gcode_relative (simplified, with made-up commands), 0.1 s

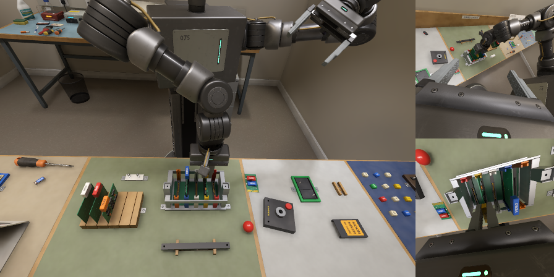R 540 -84 116, 0 0 -100, -26 -97 0, 11. L 452 198 471, 26 -77 -58, -79 -51 33, 110. Base. Camera 873 -222 639, -66 26 -71, 29 95 7

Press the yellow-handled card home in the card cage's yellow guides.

T1 G91 G1 X-0.1 Y0.2 Z-3.9 A0.0 B0.0 C0.0 S0.0
